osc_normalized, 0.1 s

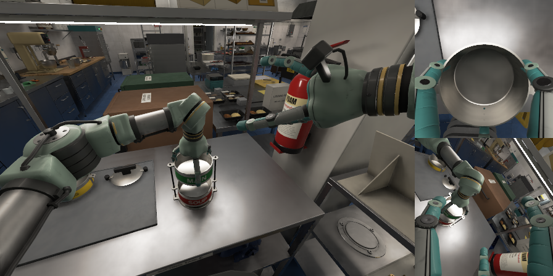R 398 -201 450, 82 44 -36, 55 -79 27, 142, tips 0 -82 147, 71 41 147, -71 41 147. L 550 -54 167, 20 1 -98, 54 -84 10, 136, tips 0 77 147, 65 -36 147, -66 -37 147. Base. Camera 114 -20 570, 82 -16 -55, -19 -98 0

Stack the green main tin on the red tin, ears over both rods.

[0.000, 0.000, 0.000, 0.000, 0.000, 0.000, -1.00, 0.000, 0.000, 0.000, 0.000, 0.000, 0.000, 0.000, 0.000, 0.000, -0.001, -0.002, -0.036, 0.000, 0.000, 0.000, -0.70, 0.000, 0.000, 0.000, 0.000, 0.000, 0.000, 0.000, 0.000, 0.000, 0.000, 0.000, 0.000]
